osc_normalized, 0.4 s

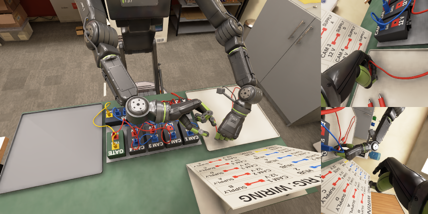R 680 130 217, 69 65 -31, -61 76 22, 13, tips 15 27 124, 15 67 125, 6 43 74, -10 41 66, -22 39 59. L 639 268 5, 3 4 -100, -67 74 1, 0, tips 16 -40 106, 20 -50 107, 7 -45 63, -10 -43 56, -22 -42 51. Base. Camera 849 -76 625, -54 15 -82, 20 98 5

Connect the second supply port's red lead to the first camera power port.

[0.000, 0.000, 0.000, 0.000, 0.000, 0.000, 0.73, 0.000, 0.000, 0.000, 0.000, 0.000, 0.000, 0.000, 0.000, 0.000, 0.000, 0.000, 0.000, 0.000, 0.000, 0.000, 0.002, -0.003, -0.018, 0.000, 0.000, 0.000, 1.00, -0.009, 0.087, 0.031, -0.013, -0.098, 0.033, 0.001, 0.006, 0.028, 0.000, 0.020, 0.021, -0.002, 0.000, 0.018, 0.000, 0.000, 0.000]
